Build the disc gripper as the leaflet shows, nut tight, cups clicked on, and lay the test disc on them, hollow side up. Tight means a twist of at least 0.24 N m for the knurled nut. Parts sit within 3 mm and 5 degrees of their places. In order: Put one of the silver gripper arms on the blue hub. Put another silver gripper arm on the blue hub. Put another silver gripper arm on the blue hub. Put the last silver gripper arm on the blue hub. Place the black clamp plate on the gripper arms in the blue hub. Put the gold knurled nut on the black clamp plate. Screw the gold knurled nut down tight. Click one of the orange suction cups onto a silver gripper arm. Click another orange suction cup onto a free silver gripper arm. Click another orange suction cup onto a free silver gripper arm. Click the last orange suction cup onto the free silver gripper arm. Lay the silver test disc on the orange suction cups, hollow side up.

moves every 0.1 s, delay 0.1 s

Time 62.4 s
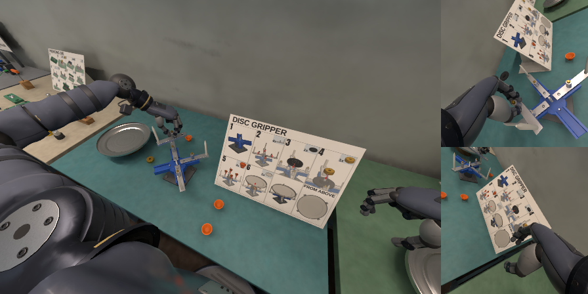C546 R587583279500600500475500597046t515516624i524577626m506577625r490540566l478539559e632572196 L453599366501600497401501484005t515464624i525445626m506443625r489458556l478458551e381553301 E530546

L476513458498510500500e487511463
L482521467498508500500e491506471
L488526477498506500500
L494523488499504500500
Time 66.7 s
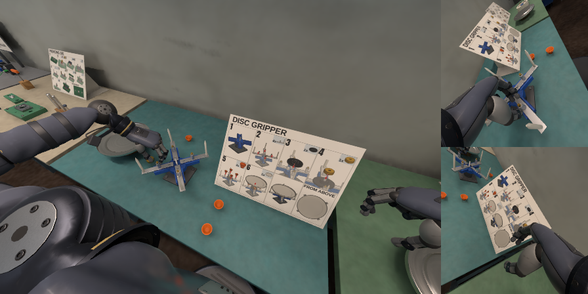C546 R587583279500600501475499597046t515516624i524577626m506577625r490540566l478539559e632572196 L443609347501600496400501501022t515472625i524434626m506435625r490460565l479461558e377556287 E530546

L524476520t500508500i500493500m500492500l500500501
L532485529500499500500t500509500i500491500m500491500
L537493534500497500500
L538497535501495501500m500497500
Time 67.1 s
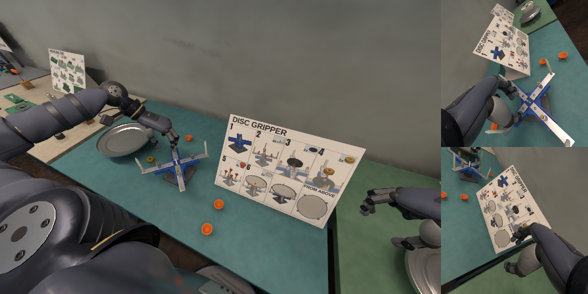C546 R587583279500600501475499597046t515516624i524577626m506577625r490540566l478539559e632572196 L454600357501600495400501500036t515479625i524427626m506427625r490460566l479461559e380554298 E530546

L537498535501494500500
L537499535501493500500
L538502535501492500500
L538503535502492500500e529493533
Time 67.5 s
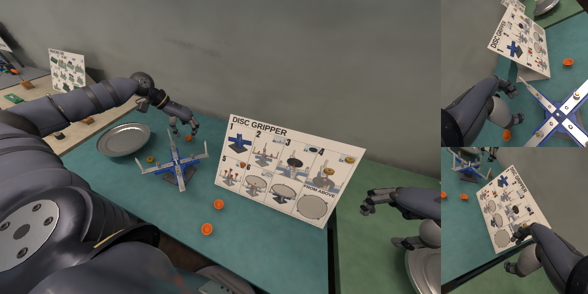C546 R587583279500600501475499597046t515516624i524577626m506577625r490540566l478539559e632572196 L473600374500600496401500489040t515480625i524426626m507426625r490460566l479461559e394550321 E530546

L538503534502491500500e530490530
L538504534502491500500e532494530
L538505533502491500500e534497528
L539507532501491500500e537497527
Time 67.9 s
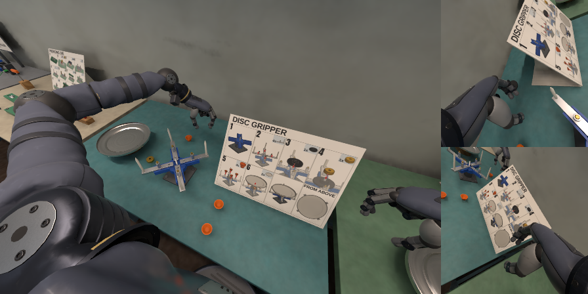C546 R587583279500600501475499597046t515516624i524577626m506577625r490540566l478539559e632572196 L490601389501600497403500476040t515480625i524426626m507426625r490460566l479461559e408547334 E530546

L540507532501491500500e540496525
L541509531502491500500
L541512529502491501500
L541515527502492501500
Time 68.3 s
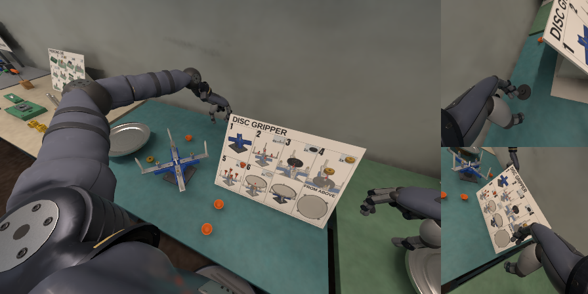C546 R587583279500600501475499597046t515516624i524577626m506577625r490540566l478539559e632572196 L509605402500600498407499464040t515480625i524426626m507426625r490460566l479461559e427547344 E530546

L540520524502493500500
L537527520501493500500
L531531515501494500500e538512507
L521533509502495500500
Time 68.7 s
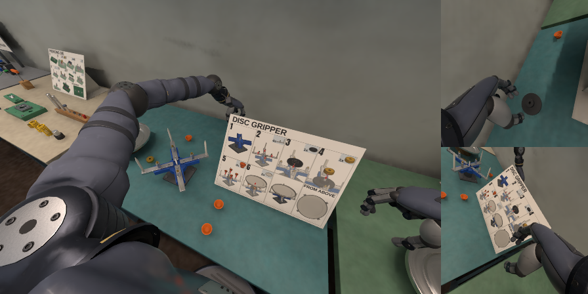C546 R587583279500600501475499597046t515516624i524577626m506577625r490540566l478539559e632572196 L524614410500600498410499456040t515480625i524425626m507426625r490460566l479461559e443550348 E530546

L511529504502497500500
L504522501501498500500
L500514501
L500508501
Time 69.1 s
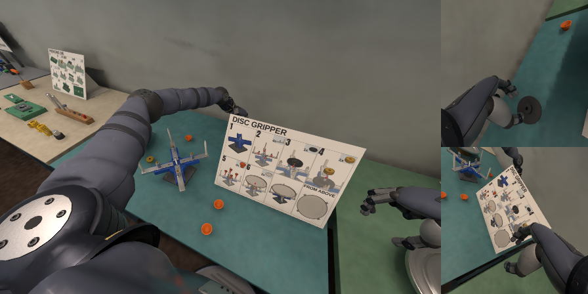C546 R587583279500600501475499597046t515516624i524577626m506577625r490540566l478539559e632572196 L529626412500600500412500452040t515480625i524425626m507426625r490460566l479461559e452556349 E530546

hold
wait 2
L499500500
hold
hold
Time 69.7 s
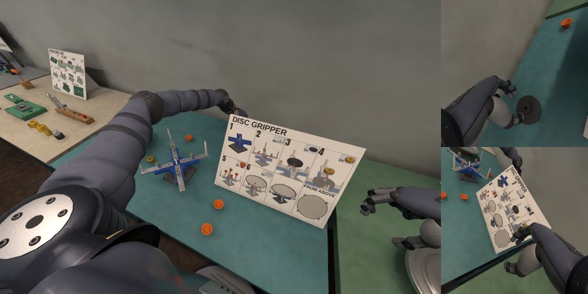C546 R587583279500600501475499597046t515516624i524577626m506577625r490540566l478539559e632572196 L529627412500600500412500452040t515480625i524425626m507426625r490460566l479461559e452557349 E530546

hold
L499505499
L499511499
L499520500
L500525500
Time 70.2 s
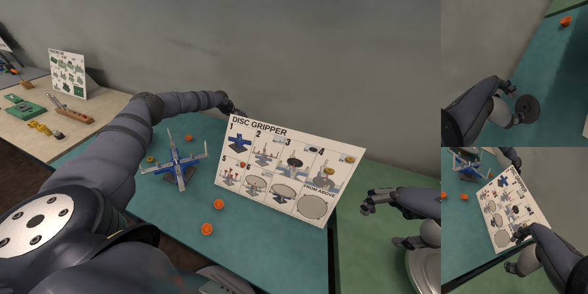C546 R587583279500600501475499597046t515516624i524577626m506577625r490540566l478539559e632572196 L528629412500600500412500452040t515480625i524425626m507426625r490460566l479461559e452558349 E530546

L500522500
L500515500
L500508500
L500503499
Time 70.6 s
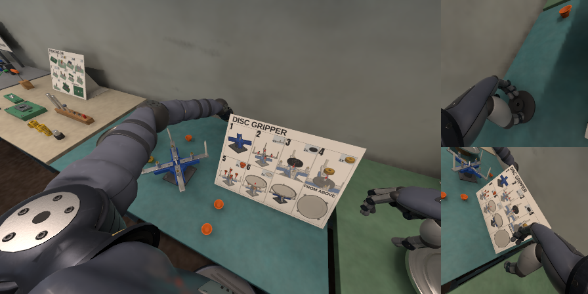C546 R587583279500600501475500597046t515516624i524577626m506577625r490540566l478539559e632572196 L528639412500600500412500452040t515480625i524425626m507426625r490460566l479461559e454565348 E530546

hold
L499501500
hold
Lt500493500i500506500m500505500
hold
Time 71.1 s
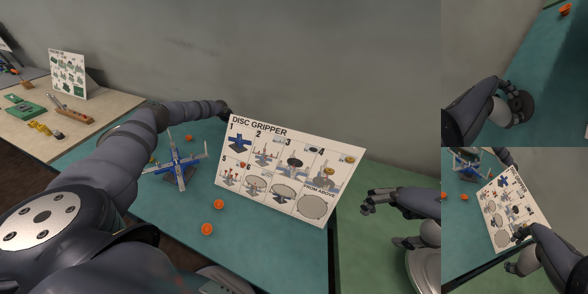C546 R587583279500600501475499597046t515516624i524577626m506577625r490540566l478539559e632572196 L528639412500600500412500452040t515480625i524425626m507426625r490460566l479461559e454565348 E530546

Li500507500m500505500
Lt500495500i500507500m500505500
Lt500495500i500507500m500505500
Lt500495500i500502500m500505500
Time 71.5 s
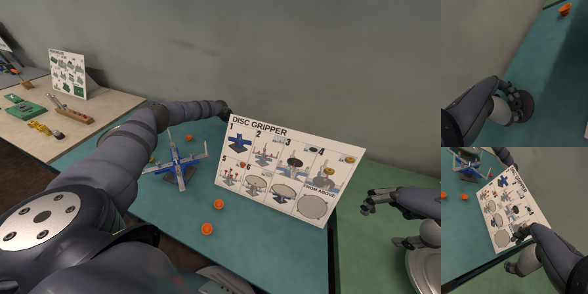C546 R587583279500600501475499597046t515516624i524577626m506577625r490540566l478539559e632572196 L528639412500600500412500452025t515473625i524433626m506433625r490460566l479461559e454565348 E530546

Lt501496499i499503499m500501500
Lt501491497i499505498m500502498r500499498l500499499
Lt501488496i499508497m500505497r500500497l501500497
Lt501488497i499508498r500500497l501499497
Lr500500497
Lr500500497l501500498
L500500500r500500497l500500498
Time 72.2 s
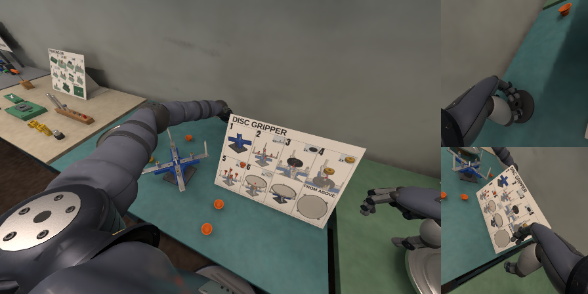C546 R587583279500600501475499597046t515516624i524577626m506577625r490540566l478539559e632572196 L528639412500600500412500452023t515472624i524435626m507434625r490460562l479460556e454565348 E530546

L500499500
L500495500r500499497l500500498e500493501
L500488500
L500482500r500499498l500499498
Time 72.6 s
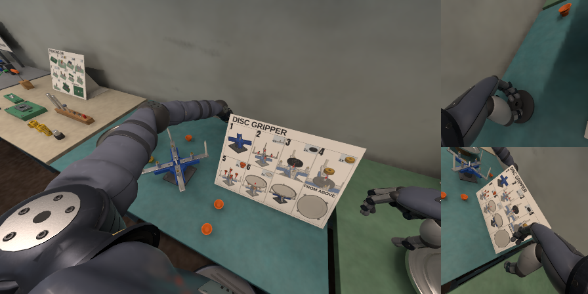C546 R587583279500600501475500597046t515516624i524577626m506577625r490540566l478539559e632572196 L528638411500600500412500452023t515472624i524435626m507434625r490459559l479460553e454562348 E530546

L500480500
L500483500r500499498
L500490500
L500495500r500499499l500499499
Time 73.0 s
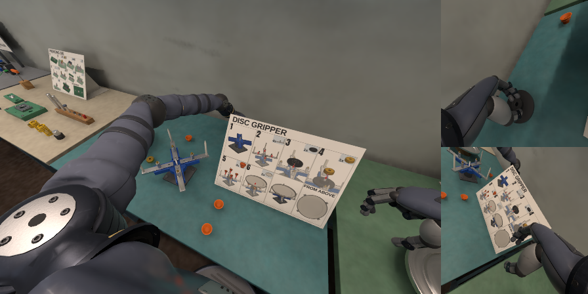C546 R587583279500600501475499597046t515516624i524577626m506577625r490540566l478539559e632572196 L528631412500600500412500452023t515472624i524435626m507434625r490459557l478459552e452559349 E530546

hold
hold
hold
L500493500
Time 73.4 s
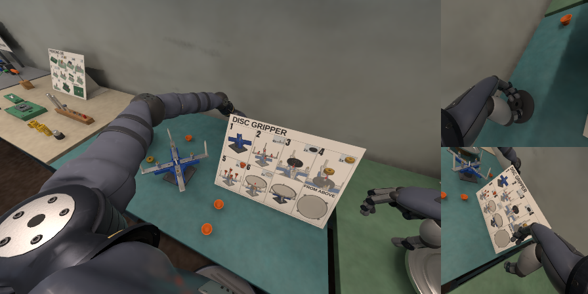C546 R587583279500600501475500597046t515516624i524577626m506577625r490540566l478539559e632572196 L528630412500600500412500452023t515472624i524435626m507434625r490458556l478458551e452559349 E530546

L499484500
L496473499
L491465497e485479500
L480462493e473474496
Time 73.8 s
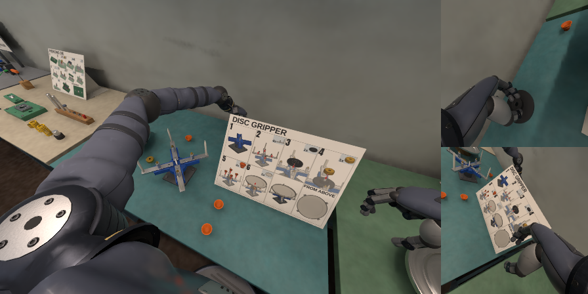C546 R587583279500600500475500597046t515516624i524577626m506577625r490540566l478539559e632572196 L527621411500600500412500452023t515472624i524435626m507434625r490458556l478458551e450555349 E530546

L468463487499500500500
L460471480
L456481475
L455488470499500500500
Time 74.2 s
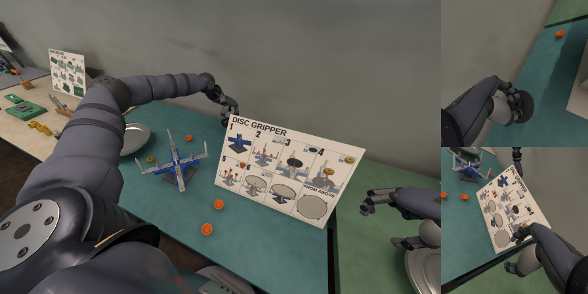C546 R587583279500600501475499597046t515516624i524577626m506577625r490540566l478539559e632572196 L513608405500600500412500452023t515472624i524435626m507434625r490458556l478458551e434546346 E530546

L456492466
L458494464499500500500e451500471
L459494462e454503468
L460495461e457506465
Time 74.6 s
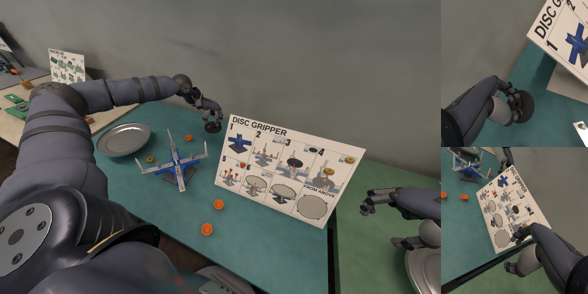C546 R587583279500600500475500597046t515516624i524577626m506577625r490540566l478539559e632572196 L494604390500600500413500451022t515472624i524435626m507434625r490458556l478458551e411545335 E530546

L461496460498500500500
L462496460
L462497459
L463499458
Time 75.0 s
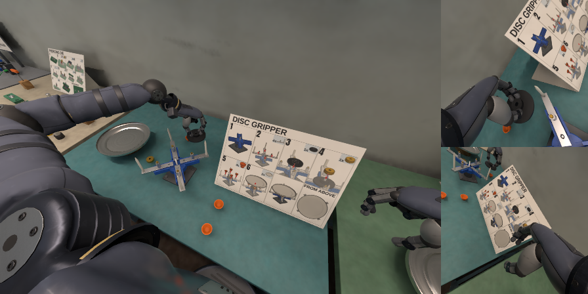C546 R587582279500600501475499597046t515516624i524577626m506577625r490540566l478539559e632572196 L476602373501600499413500451022t515472624i524435626m507434625r490458556l478458551e392549319 E530546

L464502459
L469507464
L475512471
L484514482t502488497m499504499r499499500e492511474
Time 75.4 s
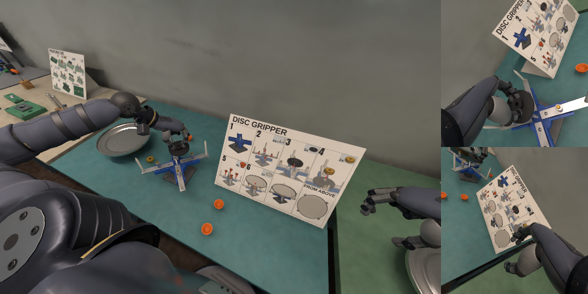C546 R587582279500600501475499597046t515516624i524577626m506577625r490540566l478539559e632572196 L461604355501600499413500451022t515472624i524435626m507434625r490458556l478458551e379558294 E530546

L492513491499500500500e497508487
L497509497e499500496
L499506499e500498500
hold
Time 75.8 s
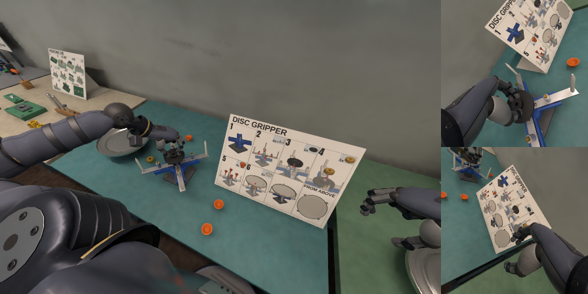C546 R587583279500600500475500597046t515516624i524577626m506577625r490540566l478539559e632572196 L458609353501600498413500451022t515472624i524435626m506434625r490457556l478458551e378559290 E530546

L500500500
hold
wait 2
L500502499
L500504498501500500500
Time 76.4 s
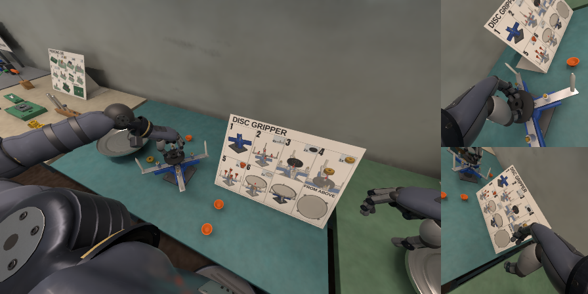C546 R587583279500600501475500597046t515516624i524577626m506577625r490540566l478539559e632572196 L458610353501600498413500451022t515472624i524435626m506434625r490457556l478458551e378559290 E530546

L500506499
L500507499
L500508500
L500510500
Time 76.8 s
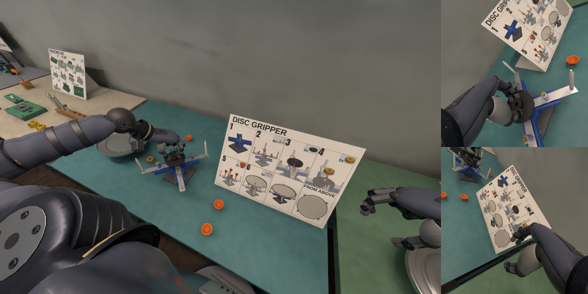C546 R587583279500600501475499597046t515516624i524577626m506577625r490540566l478539559e632572196 L458612352501600499413500451022t515472624i524435626m506434625r490457556l478458551e378559290 E530546

L500511500
L500510500
L500507500
L500505500
